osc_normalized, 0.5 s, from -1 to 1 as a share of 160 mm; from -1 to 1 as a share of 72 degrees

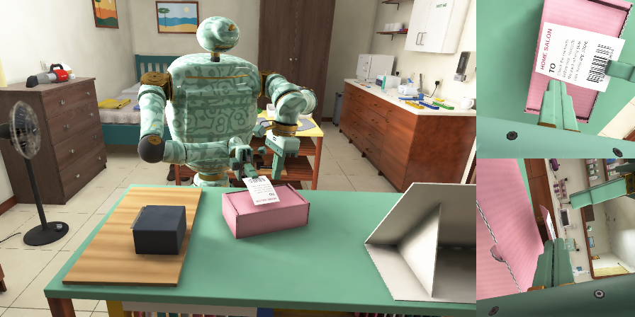R 544 -12 928, 100 -4 -9, 9 0 100, 0. L 621 22 965, 0 -11 -99, -100 3 0, 0. Base. Camera 1306 -354 1325, -87 33 -37, 35 94 1

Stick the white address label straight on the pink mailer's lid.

[-0.018, 0.011, -0.185, 0.001, 0.044, -0.001, 0.97, 0.064, -0.196, -0.308, 0.082, -0.037, -0.001, 1.00, 0.000, 0.000, 0.000]
